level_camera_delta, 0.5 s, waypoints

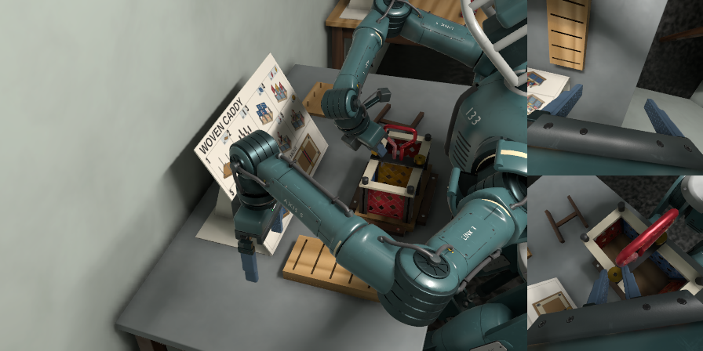R 199 825 1079, 44 83 34, 61 0 -79, 24. L -54 740 696, 0 100 0, -36 0 -93, 110. Base. Camera 954, -5 63 77, 100 8 0

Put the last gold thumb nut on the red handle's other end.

R500501501500579500498 L500500500 B500500500
